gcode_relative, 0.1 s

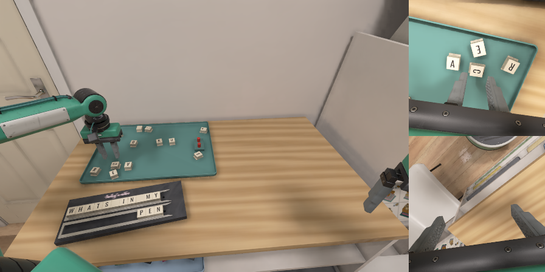R 454 -211 231, 0 0 -100, 0 100 0, 110. L 462 560 70, 0 -1 -100, -52 85 -1, 32. Base. Head 25 38. Camera 133 38 556, 72 33 -61, 42 -91 0

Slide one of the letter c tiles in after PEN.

G4 P0
